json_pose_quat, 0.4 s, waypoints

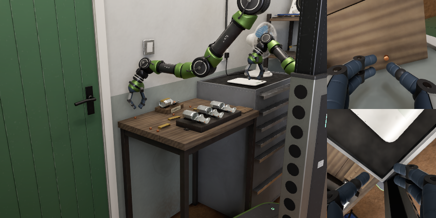R 409 -196 187, 0 0 -100, -52 -85 0, 39, tips 0 -29 145, 12 28 146, -12 28 146. L 630 520 78, 4 -4 -100, 19 98 -3, 16, tips 0 17 145, 12 -16 147, -12 -16 147. Base. Camera -891 1354 558, 80 -53 -28, -56 -83 -2
{"right": {"position": [0.409, -0.196, 0.187], "rotation": [0.001, -0.962, 0.272, 0.001], "gripper": 0.039, "thumb": [0.000, -0.029, 0.145], "index": [0.012, 0.028, 0.146], "middle": [-0.012, 0.028, 0.146]}, "left": {"position": [0.630, 0.520, 0.078], "rotation": [0.023, 0.097, 0.995, -0.017], "gripper": 0.016, "thumb": [0.000, 0.017, 0.145], "index": [0.012, -0.016, 0.147], "middle": [-0.012, -0.016, 0.147]}, "base": [0.000, 0.000, 0.000]}

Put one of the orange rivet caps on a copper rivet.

{"right": {"position": [0.409, -0.197, 0.188], "index": [0.012, 0.027, 0.147], "middle": [-0.012, 0.027, 0.146]}, "left": {"position": [0.653, 0.525, 0.040], "rotation": [0.029, 0.117, 0.993, -0.018], "gripper": 0.018, "thumb": [0.000, 0.018, 0.145], "middle": [-0.012, -0.017, 0.147]}, "base": [0.000, 0.001, 0.000]}
